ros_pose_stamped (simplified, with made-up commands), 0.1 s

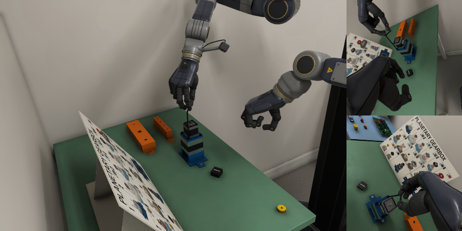R 482 -174 214, 0 -1 -100, 83 55 -1, 10, tips 15 34 124, 24 59 125, 6 59 125, -10 40 66, -21 39 59. L 358 17 172, 0 0 -100, -58 82 0, 7, tips 17 -32 106, 18 -63 108, 7 -43 74, -10 -40 66, -21 -39 59. Base. Camera 845 538 607, -35 -81 -47, -90 44 -9
right_pose: {position: {x: 0.4817, y: -0.1736, z: 0.2137}, orientation: {x: 0.472, y: 0.881, z: -0.005, w: 0.001}}
right_gripper: {position: 0.0097}
right_thumb: {thumb_x: 0.0148, thumb_y: 0.0344, thumb_z: 0.1243}
right_index: {index_x: 0.0239, index_y: 0.0591, index_z: 0.1254}
right_middle: {middle_x: 0.0063, middle_y: 0.0592, middle_z: 0.1252}
right_ring: {ring_x: -0.0100, ring_y: 0.0401, ring_z: 0.0657}
right_little: {little_x: -0.0215, little_y: 0.0386, little_z: 0.0591}
left_pose: {position: {x: 0.3582, y: 0.0173, z: 0.1717}, orientation: {x: -0.302, y: 0.953, z: -0.001, w: 0.000}}
left_gripper: {position: 0.0065}
left_thumb: {thumb_x: 0.0171, thumb_y: -0.0316, thumb_z: 0.1062}
left_index: {index_x: 0.0181, index_y: -0.0631, index_z: 0.1082}
left_middle: {middle_x: 0.0066, middle_y: -0.0431, middle_z: 0.0743}
left_ring: {ring_x: -0.0095, ring_y: -0.0404, ring_z: 0.0657}
left_little: {little_x: -0.0214, little_y: -0.0387, little_z: 0.0591}
base: {forward: 0.0000, left: 0.0000, turn_left: 0.000}

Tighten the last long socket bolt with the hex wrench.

right_pose: {position: {x: 0.4823, y: -0.1746, z: 0.2141}, orientation: {x: 0.349, y: 0.937, z: -0.001, w: 0.002}}
right_gripper: {position: 0.0096}
right_thumb: {thumb_x: 0.0149, thumb_y: 0.0344, thumb_z: 0.1243}
right_middle: {middle_x: 0.0062, middle_y: 0.0593, middle_z: 0.1253}
right_ring: {ring_x: -0.0100, ring_y: 0.0400, ring_z: 0.0657}
right_little: {little_x: -0.0213, little_y: 0.0388, little_z: 0.0583}
left_pose: {position: {x: 0.3583, y: 0.0172, z: 0.1716}, orientation: {x: -0.302, y: 0.953, z: 0.000, w: 0.000}}
left_gripper: {position: 0.0067}
left_index: {index_x: 0.0181, index_y: -0.0625, index_z: 0.1082}
left_middle: {middle_x: 0.0066, middle_y: -0.0432, middle_z: 0.0744}
left_ring: {ring_x: -0.0095, ring_y: -0.0404, ring_z: 0.0658}
left_little: {little_x: -0.0210, little_y: -0.0388, little_z: 0.0583}
base: {forward: -0.0001, left: 0.0000, turn_left: 0.000}
